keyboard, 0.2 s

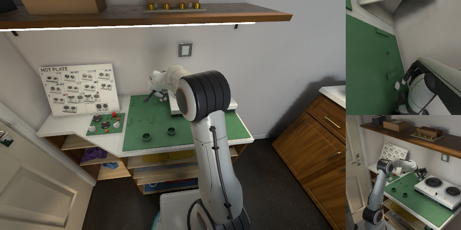R -76 596 754, 38 88 28, -60 0 80, 22, tips 24 36 155, 24 97 157, 8 62 105, -14 57 94, -30 55 84. Base. Head -7 46. Camera 631, 0 72 70, 100 0 0

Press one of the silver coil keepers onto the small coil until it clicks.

> f2 x1
